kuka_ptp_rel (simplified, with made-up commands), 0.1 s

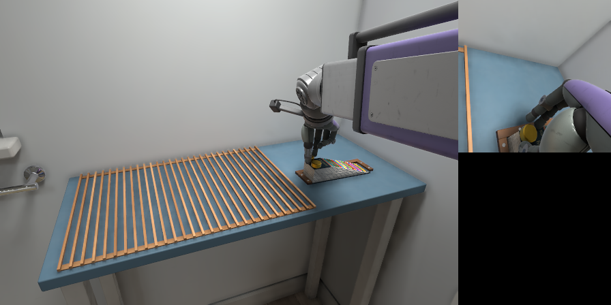R joints 13 77 94 -26 -47 45, 685 -194 62, 0 0 -100, 71 -71 0, 26, tips 15 27 122, 23 68 123, 7 68 123, -9 31 78, -18 32 70. Torso joints 692. Base. Camera 147 208 396, 84 -29 -45, -33 -94 -1

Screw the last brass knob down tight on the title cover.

GRIP(23.0)
SET_thumb({thumb_x -0.1, thumb_y 2.3, thumb_z -0.1})
SET_index({index_x 0.0, index_y -4.1, index_z 0.0})
SET_middle({middle_x 0.0, middle_y -2.1, middle_z 0.0})
